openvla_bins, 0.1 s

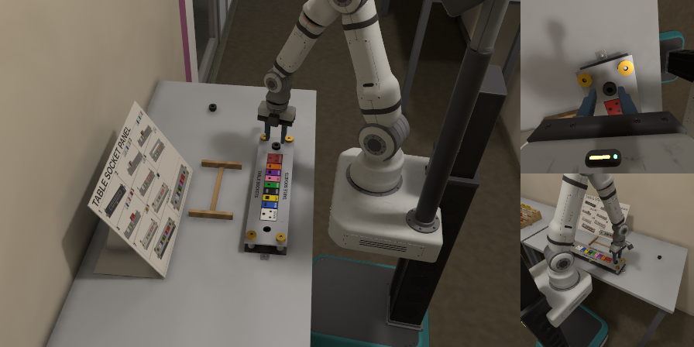R 49 -115 1692, -2 73 68, 96 21 -20, 39. Base. Camera 1145, 1 -73 -68

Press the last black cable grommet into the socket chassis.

116 116 136 128 128 128 108 128 128 128
